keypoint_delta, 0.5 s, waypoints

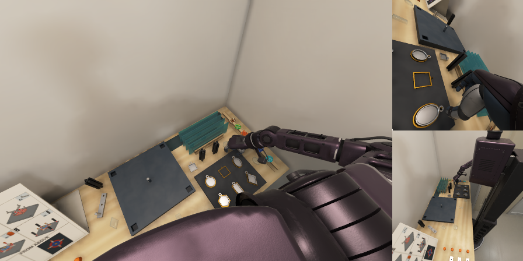R 160 633 281, 0 100 2, -96 0 29, 23, tips 12 14 104, 12 64 105, 5 36 62, -8 34 55, -18 33 50. Base. Camera 1554, 0 85 53, 100 0 0

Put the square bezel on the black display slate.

R409476434494499534500499503t500500500i500499500m500500500r500500500l501500500 B500500500
